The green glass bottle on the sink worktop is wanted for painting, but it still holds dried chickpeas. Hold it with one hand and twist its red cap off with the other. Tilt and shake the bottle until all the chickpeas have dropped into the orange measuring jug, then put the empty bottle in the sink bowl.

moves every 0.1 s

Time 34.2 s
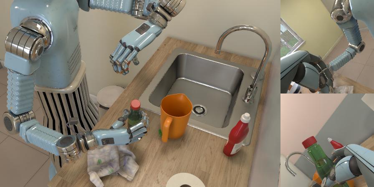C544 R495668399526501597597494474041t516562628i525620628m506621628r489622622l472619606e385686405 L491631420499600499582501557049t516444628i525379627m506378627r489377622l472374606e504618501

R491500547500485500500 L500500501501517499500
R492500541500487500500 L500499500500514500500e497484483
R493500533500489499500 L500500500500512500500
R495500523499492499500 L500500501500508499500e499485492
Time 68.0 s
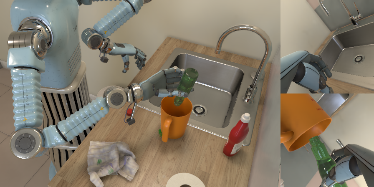C544 R541646403587484454549517586039t517564627i525619628m506621627r488621623l472617606e419660360 L493676474500600500410500457057t516447628i525374627m507374627r488373622l472371606e504597502

hold
hold
hold
hold
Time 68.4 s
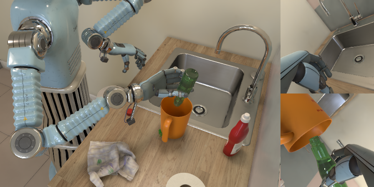C544 R541646403587485454549518586039t517564627i525619628m506621627r488621623l472617606e419660360 L493676475500600500410500457057t516447628i525374627m507374627r488373622l472371606e504597502

hold
R502497501501501501500
R504494502502502502500
R507490503505504504500
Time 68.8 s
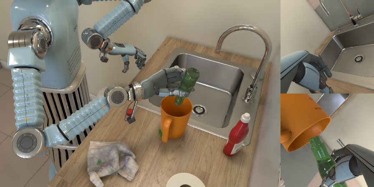C544 R542645404587487452550517585039t517564627i525619628m506621627r488621623l472617606e421660360 L493676475500600500410500457057t516447628i525374627m507374627r488373622l472371606e504597502

R510487504507505506500
R513484506510506508500
R515483508511508509500
R514487511512509509500
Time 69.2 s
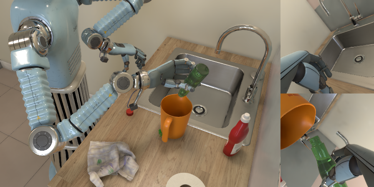C544 R547641405583501445555513583039t517564627i525619628m506621627r488621623l472617606e433662365 L493676475500600500410500457057t516447628i525374627m507374627r488373622l472371606e504597502

R512493513513509510500
R511500515513509510500
R510507518513509510500
R508513520513508510500e524513533
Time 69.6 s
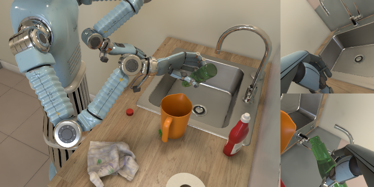C544 R552641412571527435566506575039t517564627i525619628m506621627r488621623l472617606e448665376 L493676475500600500410500457057t516447628i525374627m507374627r488373622l472371606e504597502

R507517522513508509500e521513534
R507519522512509510500e519510532
R507518521512509510500
R507518521513509510500
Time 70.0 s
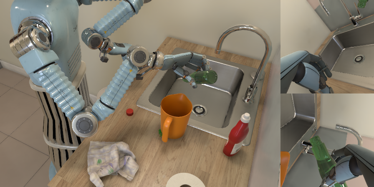C544 R555650421556550434575503566039t517564627i525619628m506621627r488621623l472617606e456670390 L493676475500600500410500457057t516447628i525374627m507374627r488373622l472371606e504597502

R507520521513509510500
R507519521512508510500
R507519521512508510500
R507519521513509509500
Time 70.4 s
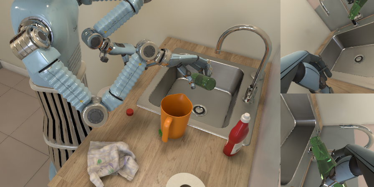C544 R557660430538569439582504556039t517564627i525619628m506621627r488621623l472617606e462671403 L493676475500600500410500457057t516447628i525374627m507374627r488373622l472371606e504597502

R507520520513509509500e511495516
R508519520513508510500e512491508
R508520519513508510500e513489505
R508521520513509510500e512489503
